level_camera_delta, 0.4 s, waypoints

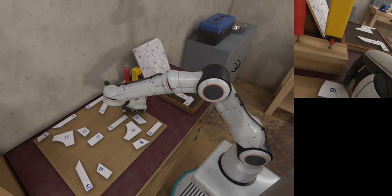R -78 732 706, -15 96 24, 85 0 52, 18, tips 24 38 155, 24 93 156, 9 62 98, -14 58 87, -31 57 79. Base. Camera 744, 1 67 74, 100 -1 0

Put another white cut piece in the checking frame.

R506469500500500500485t500510497i501491497m500501498r499501498l500501497 B500500500
